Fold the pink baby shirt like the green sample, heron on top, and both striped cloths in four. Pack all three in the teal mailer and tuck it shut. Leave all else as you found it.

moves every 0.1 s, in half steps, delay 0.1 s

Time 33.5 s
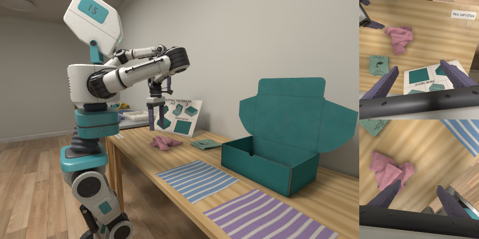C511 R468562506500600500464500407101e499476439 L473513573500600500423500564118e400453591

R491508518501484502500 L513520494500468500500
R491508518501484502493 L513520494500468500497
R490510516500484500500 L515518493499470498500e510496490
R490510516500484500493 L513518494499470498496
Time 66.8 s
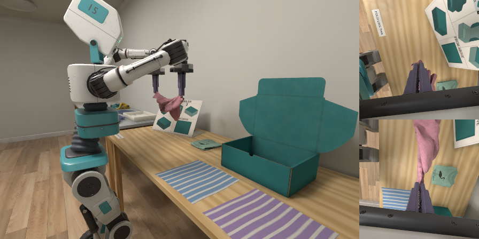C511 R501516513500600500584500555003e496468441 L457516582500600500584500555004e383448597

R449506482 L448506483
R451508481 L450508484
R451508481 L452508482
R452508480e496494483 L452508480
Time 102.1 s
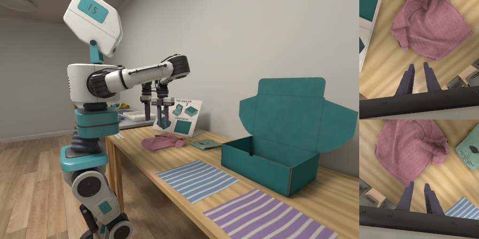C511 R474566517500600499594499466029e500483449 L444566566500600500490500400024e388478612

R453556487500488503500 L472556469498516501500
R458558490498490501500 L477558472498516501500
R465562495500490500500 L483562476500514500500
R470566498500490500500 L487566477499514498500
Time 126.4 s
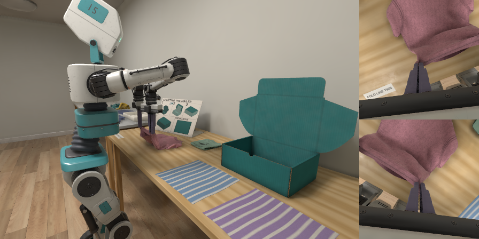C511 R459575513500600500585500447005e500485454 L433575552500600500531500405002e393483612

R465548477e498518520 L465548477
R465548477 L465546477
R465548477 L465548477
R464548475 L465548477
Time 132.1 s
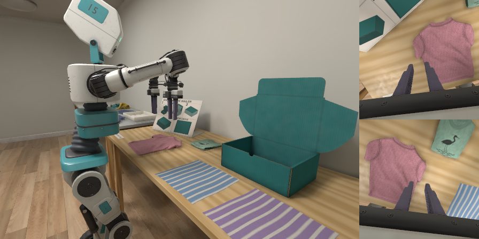C511 R491552524499600499568500426032e498477450 L457552576500600500539500408032e390476611

hold
hold
R487502500 L503502500
R472502500500500500497 L505508503499498498500
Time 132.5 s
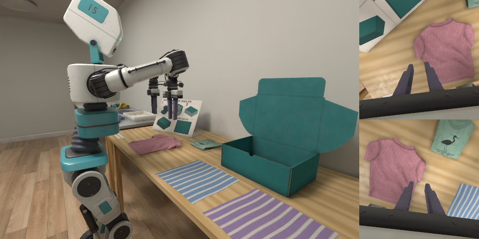C511 R491552524500600500568500427032e498477450 L457552576500600500539500408032e390476611

R449504501499502498500 L509516508499496498500
R428508500499504498500e491484520 L510522512497494500497
R419512502e489484527 L512526511497492500497
R420514503498504501500 L512526511497492497500
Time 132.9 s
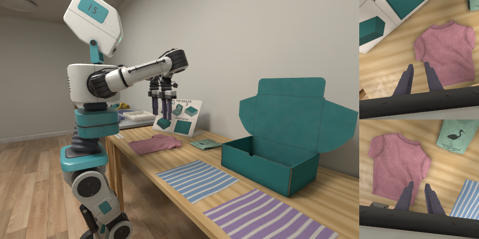C511 R478554524501600499567499425030e497474454 L459556578501600498542498409032e391478611

R424518505498504501497 L512526508497494497500
R427520505499504498496 L510526510497496497500
R428522507499504498500 L510528510497496497500
R435522509 L508528509497494500500
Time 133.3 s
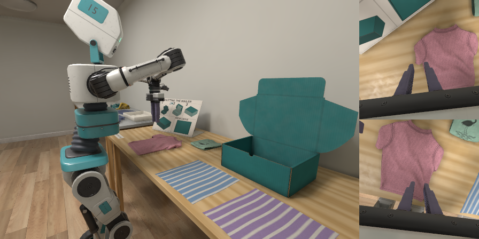C511 R461558525502600498564497423025e494473464 L461562580503600496546495411029e392482612

R461516506498502501500e500528528 L507516505
R488506502e515554509
Re520564496
Re516562497
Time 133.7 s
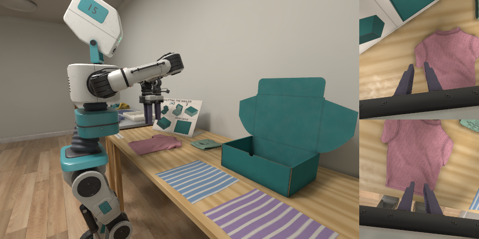C511 R454561527502600497563496423025e494479468 L462565581503600495548495413029e392483612

Re511562501
R494502502e505560509 L500504500
R471514506500502500500e492540528 L503516503499498498500
R448524512499502498500e483522545 L508526506497496497500e503510500
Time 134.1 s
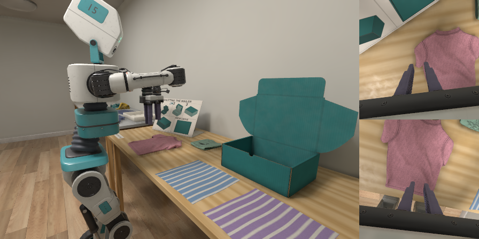C511 R453561527501600497563497422025e496494470 L463566581503600495548495413029e392484612

R439530517497504497500e476516553 L508530506496496498500
R441532517e470514555 L507530505496496498500
R447532520499504498500 L507532505
R448534522499504498500 L507532505497496497500
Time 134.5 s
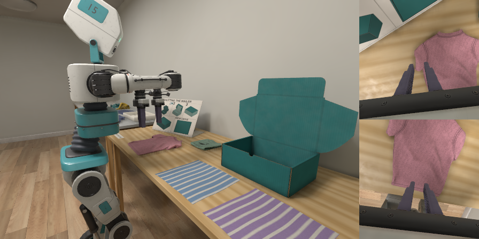C511 R440568531503600496561495421025e490497482 L464572582504600493551492414029e393486612

R449538523499504498500 L505534503
R452542524499504498500 L507534505497498497500
R455548524499504498500 L507536502496498498500
R455554527499506498500 L505536503496496498500
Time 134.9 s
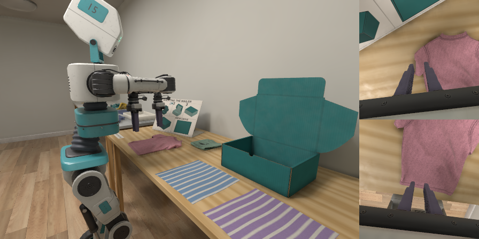C511 R429577536505600494558492419025e482503493 L466580583506599491552489416029e394491613

R456558528499506498500 L504538502
R462554526499504498500 L504536502499498498500
R475540520499502498500 L503526500
R486524514 L500514500499500498500
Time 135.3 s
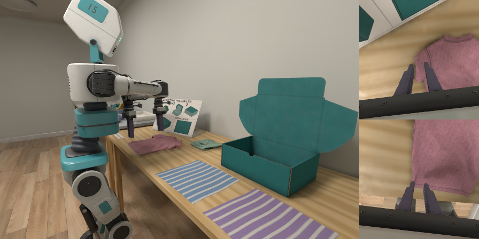C511 R421589542506599491555490417025e473509501 L466588584507599489554487417029e395495613

R492510506 L500506500499500498500
hold
R502500499500502500500
hold
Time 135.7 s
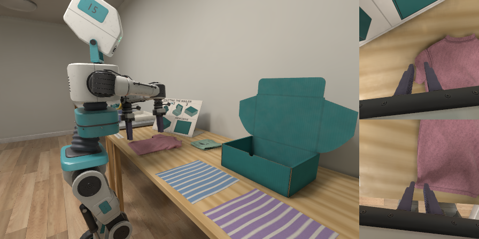C511 R419591543506599491555489417025e471510501 L467589584508599488554486417029e395496613

hold
hold
R500502500 L500502500
R500504500 L500504500
R500506500 L500508500
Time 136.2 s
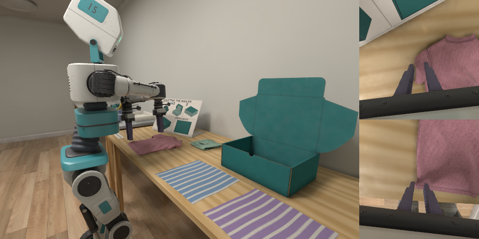C511 R419591543506599491554489417025e472510501 L467590584508599488554486417029e395496613

R500508500 L500510500
R500510500 L500512500
R498510501 L500512497
R498510501 L500512497
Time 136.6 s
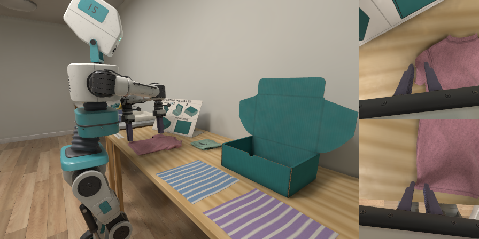C511 R419593543506599491554489417025e471511501 L467592584508599488554486417029e395497613

R500510500 L500510500
R500510497 L498510501
R499512498501500502500 L500512500
R500512500 L500512500
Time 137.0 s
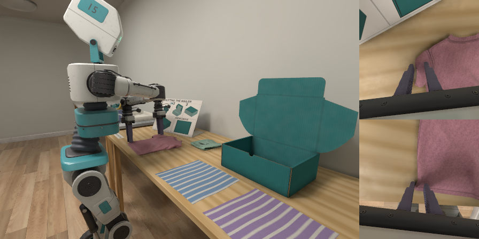C511 R419596543505599491554490417025e471512501 L466595583508599488554486417029e396498612

R501510502 L500512500
R500510500 L500510500
R500510500 L500510500
R500510500 L501512502
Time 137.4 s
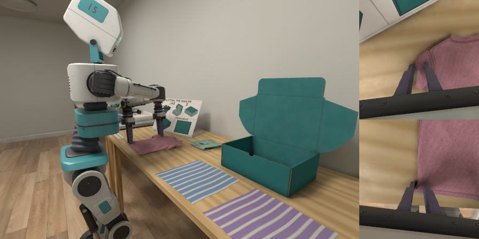C511 R419598543505600492554490417025e471514501 L466597583508599488554486417029e396500612

R500512500500500500497 L501512502
R500500500500500500490 L500496500
hold
R500500500499500498497
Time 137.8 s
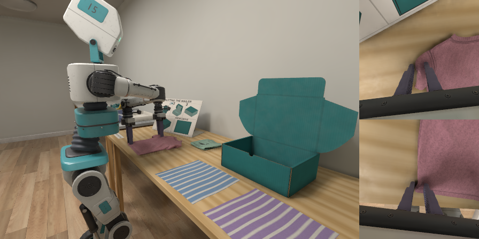C511 R419598543505600492554491416015e471514501 L467597583507599488554486417029e396500612

R499500498499500498510
hold
hold
hold
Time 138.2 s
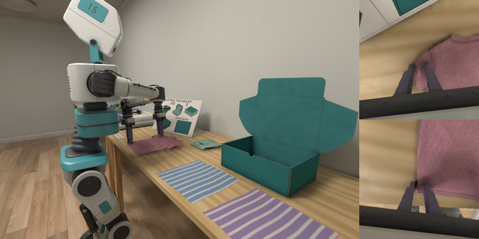C511 R419598543506599491554490417025e471513501 L467597583508599488554486417029e396500612

hold
R500504500 L500502500
R500506500 L500506500
R502508499 L500506500
L500504500
R502506499 L500504500
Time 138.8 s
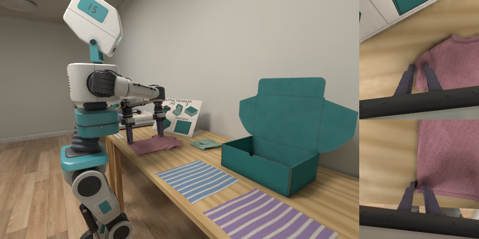C511 R419598543506600492554490417024e471513501 L467598583508599488554486417029e396500612

R502506499500500500495 L502504499500500500494
R503504497 L503504497
R502504496497500500491 L503504495500500500490
R503504495
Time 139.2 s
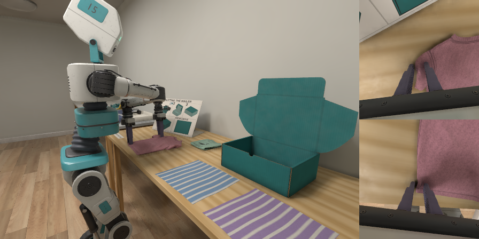C511 R419598543505600492554491416020e471514501 L467598583507599489554486417020e397500612

R505504493499500498494 L503502495499500498492
R505504493
R503504495500500500497 L502502496500500500497
R503504495 L503502495
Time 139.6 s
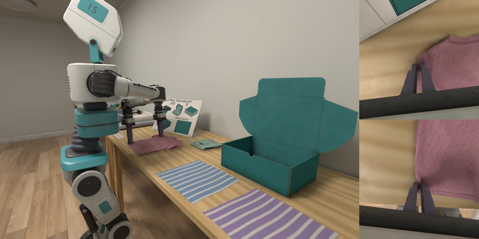C511 R420598542506599492554490417007e472513500 L467598582508599488554486417008e397500612

R503504495500500500497 L503502495500500500497
L502502496
R505504496 L502504496
R503504495 L503504495
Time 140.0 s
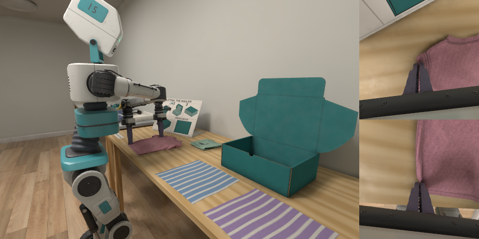C511 R420598541505600492554490416003e473513500 L468598581508599488554486417005e398501611

R503504495
L502502499500500500490
R503506497
L500504500
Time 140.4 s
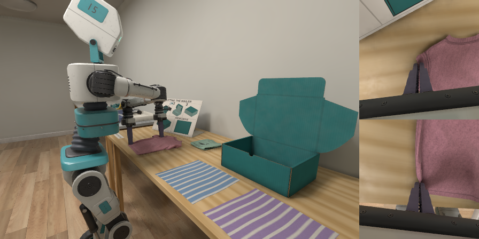C511 R420598541505600492554490417003e473513499 L468598581508599488554486417004e398501611

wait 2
R502504499501500502500 L502500499501500502500
R503500497503500503500 L502494499504500505500
R503496497508500506500 L503484497508500506500
R500492497512500508500 L505474493511500507500
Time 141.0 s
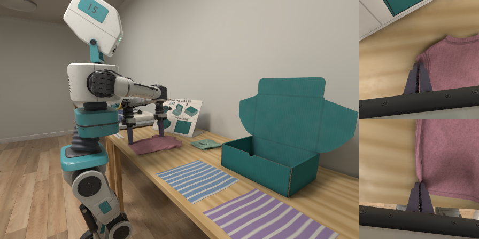C511 R421598541503600495554494416003e475513497 L469596580505599491554490417004e400499610

R502490496515500509500 L506472492511500507500
R502488496516500510500 L505476491512500508500
R503488495514500511500 L508480491512500508500
R505490496514500511500 L510482487512500508500
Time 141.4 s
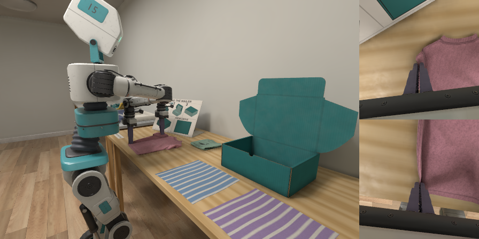C511 R421595539496600507554508416003e483513490 L470591578500600500555500416004e406495606

R505492493517500512500 L512484483509500508500
R504492492517500512500 L513486481509500508500
R505492491514500511500 L513488481511500507500
R505494491514500511500 L514490479514500507500
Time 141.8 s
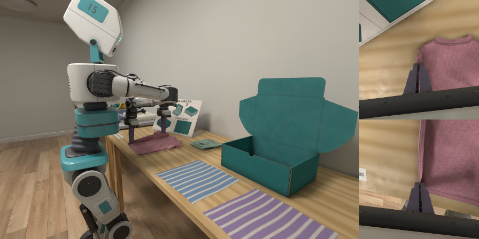C511 R422593538487597519553523418003e490514480 L473588574494600508554510417004e414493599

R505496491517500512500 L515494480512500508500
R505498491517500512500 L515498480512500508500
R506498492517500512500 L512502480512500508500
R506500492517500512500 L512504480515500509500
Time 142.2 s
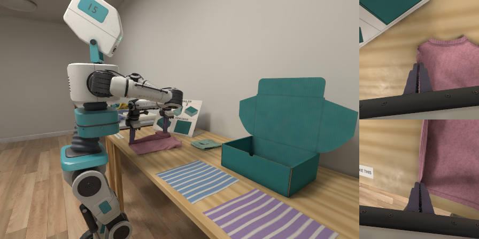C511 R423592536480593530551536422003e494516471 L475587570489598516554520418004e420493593

R507502489517500512500 L514506479515502509500
R507502489517500512500 L514508479515502509500
R506504492517500512500 L513510481513500510500
R505504491516500510500e507512442 L513512484512500508500
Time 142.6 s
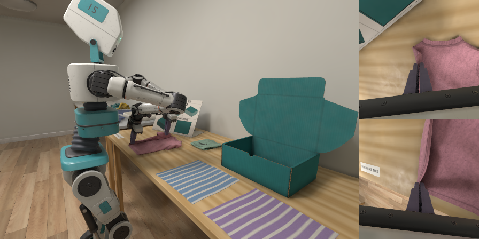C511 R425593534472586543547551428003e497521456 L478588565482595527551532421004e428495582

R506506492516500510500 L510516484512500508500
R505506493516500513500 L510516487512500505500
R506508492516500513500 L509520485512500505500
R505510493516500510500 L508520488509500505500
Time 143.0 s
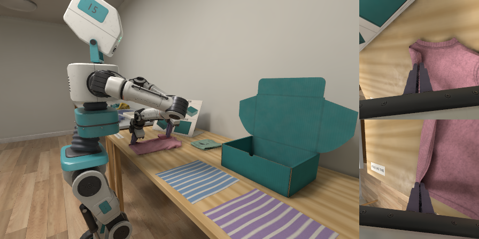C511 R426594532464576554541565436003e498525440 L481592562476590536549543425004e435502567

R503508495514500507500 L505516491507502505500
R502504496507500505500 L505510496
L502506499503500500500
hold
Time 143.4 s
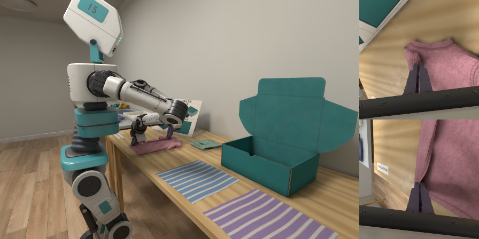C511 R427595531461571559539570440003e497527434 L482595560474588540548547426004e436505562

hold
hold
hold
R502500499503500500500 L503500497498500501500
R503500497 L505500493
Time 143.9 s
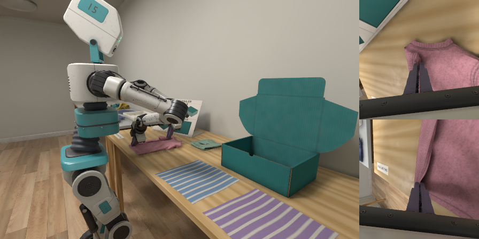C511 R427595531461571559539570441003e497527434 L482595560474588539548547426004e436505562

R503500495 L504500492e499510496
R502500493 L503500495e499512498
hold
hold
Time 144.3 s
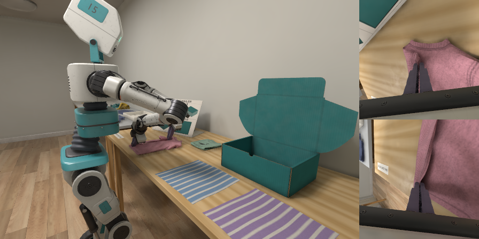C511 R427595530461571559539571441003e497527432 L482595559474588539548547426004e436507561

hold
L500500500
R501500502500500500510 L500500500500498500510
R500498503500500500504 L498500501500498500503
R500496503500500500507 L497498503500500500507
R500498500 L497496505
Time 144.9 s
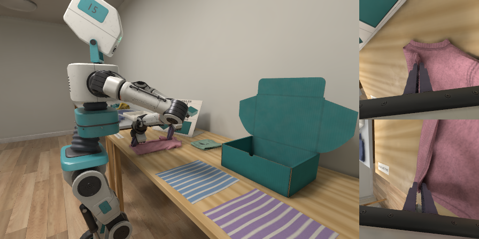C511 R427595530461571559539571441012e497526433 L482595559474588539548547426006e436507561

R498496501 L498496504502500499510
R497496503500500500510 L498498504
hold
hold
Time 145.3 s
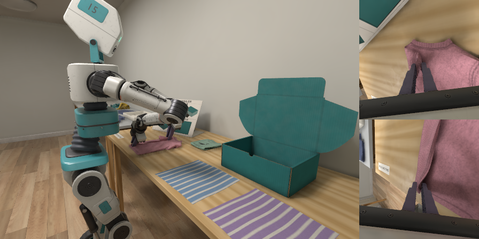C511 R427594531461571559539571441014e497526433 L482594560474588539549547426016e436506563

hold
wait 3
R505494493499500498500 L506492492497500500500
R512486483496500495500e509474492 L512484483496500498500
R525474467489500493500 L512468480493502495500
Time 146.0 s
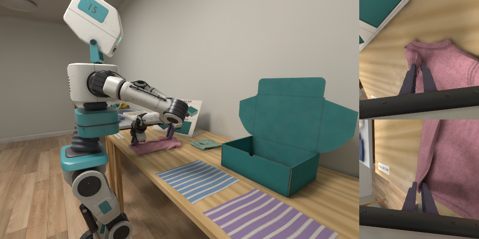C511 R428593530462572559539570440014e497526433 L483593559475589538549546426016e436506562

R534464457484500490506 L507454484488502492500
R540454454479500486500 L496442498484500490500
R544450456475500485500e515412503 L483436511480500488500
R550450460473500483500e509410511 L474436519477498485500
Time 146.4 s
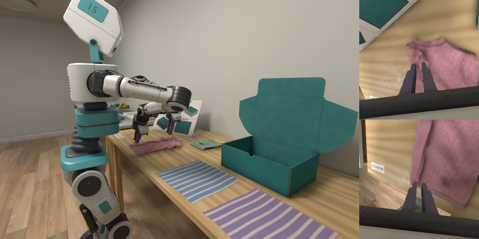C511 R437583519470583547545556430020e501508430 L482580557482594528551533421016e432495575

R551452464472498482508 L470438520476498486508
R550458467473498483500 L467448517477500488500
R553468473477500485500 L467462514483500488500
R554476481481500487500 L469474513486500493500
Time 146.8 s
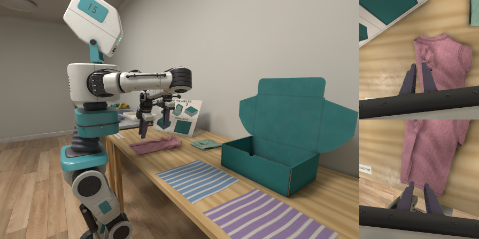C511 R448574511481594530551535422028e502493431 L475569561493599512554514417024e419486594

R560482488483498488500 L470482511489502496500
R565486494484498490500 L468488508491504495500
R570488500487498490500e497476505 L467488507491504495500
R573488507487498490500e499480511 L467488507492504496500
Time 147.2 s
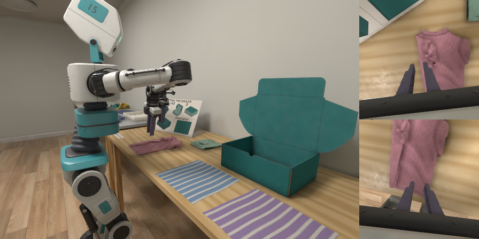C511 R462570510488598518554522419028e501487431 L468565564498600504552505415024e409485603

R577490512488498492500e498484517 L467490504493506498500
R582494518491498492500 L466494502496506498500
R582496521492498494500 L464496501496506498500
R561498517495498494500 L472498500497506500500
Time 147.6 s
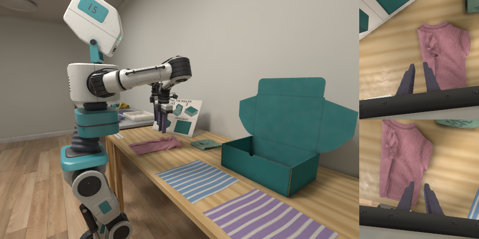C511 R478569512493599511556513418028e501485433 L462564564500600501549501413024e403484607

R539500512 L484500500
R519500508499500498500 L494500499
L497500500
hold
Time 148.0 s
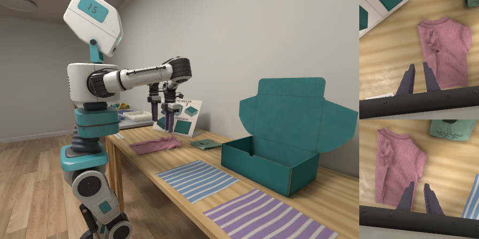C511 R485569515494599509557511419028e501486436 L459564564500600500547500412024e399485609

hold
R502500499 L506504498500506500500
R504500499 L513508497500512500500
R509500498 L522518495500520500500
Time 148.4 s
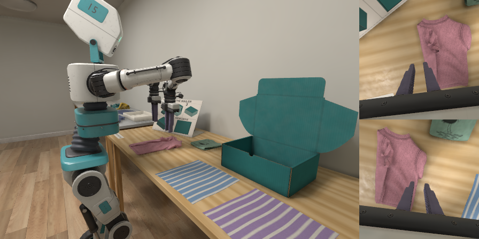C511 R485569514494599509557511419028e501486436 L460564564500600500543500410024e400485608

R512500496 L531526493500528500500
R515502496 L533530493500530500500
R517502496502500499500 L532532492500530500500
R519502495 L528532493500530497500
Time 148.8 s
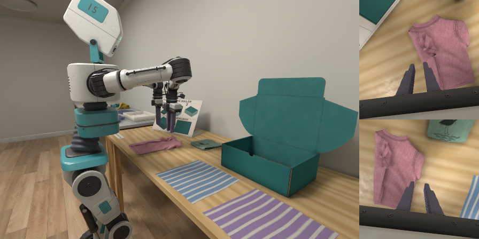C511 R489569514494599509557511419028e501486434 L466571562499600500522500403024e407489605

R522504495 L525534493500528497504
R525504495 L523536494500526500500
R526504494 L523538494500526500500
R528504493 L521540494502524499500
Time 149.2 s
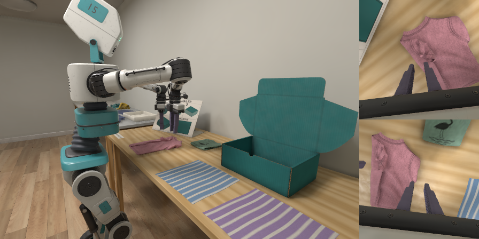C511 R494570512495599509557511419028e501487432 L472579561499600500501500400028e411494602

R531504493 L519540492502524499500
R533506493 L518542493499522498500
R535506495 L515544496499520498500
R527506496 L507546496500512500500
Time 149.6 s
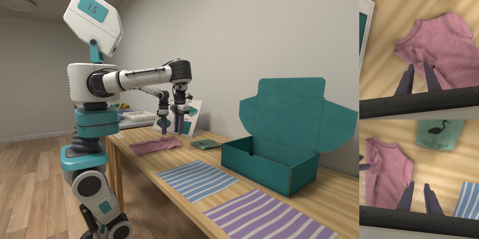C511 R501571511494599509557511419028e501488431 L476588559500600500484500401028e415500599

R520504496 L502544499
R512504498 L500532500
R504502499 L500520500
hold
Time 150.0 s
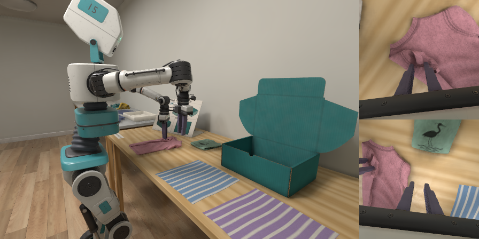C511 R504572510495599509557511419028e501489431 L476596559500600500483500402028e416504597

L500502500
hold
hold
L500500500500500500493
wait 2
L501502502500500500504
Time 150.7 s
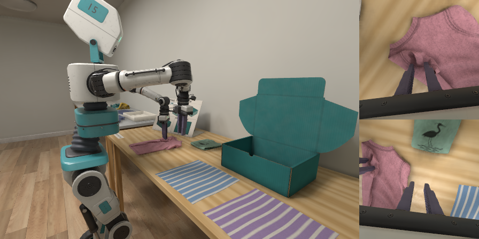C511 R504572510495599509557511419028e501489430 L476596559500600500483500402022e416504597

hold
hold
L500500500500500500490
L500500500500500500490
L502500499500500500490
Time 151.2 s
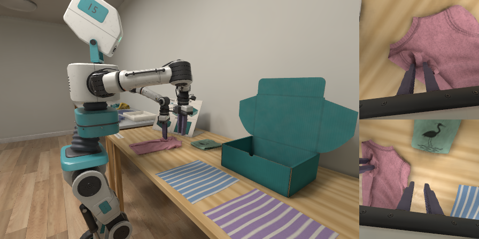C511 R504572510495599509557511419028e501489430 L476596559500600500483500402022e416504597

L502500499502500499495
L500502500502500499494
L500502500500500500494
hold
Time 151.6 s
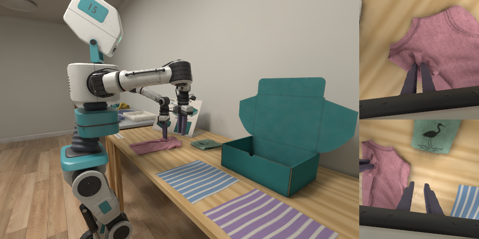C511 R504572510495599509557511419028e501489430 L476596559500600501483501402012e416504597

hold
L500500500
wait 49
L503494497500498500500
L505486496500496500500
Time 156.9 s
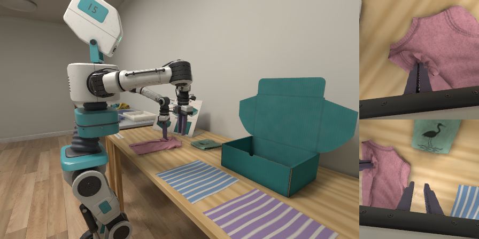C511 R504572510495599509557511419028e501489430 L476596559500600500483500401003e416504597

L506480495500496500500
L506476492499496498500
L506478492499494498500
L506484495
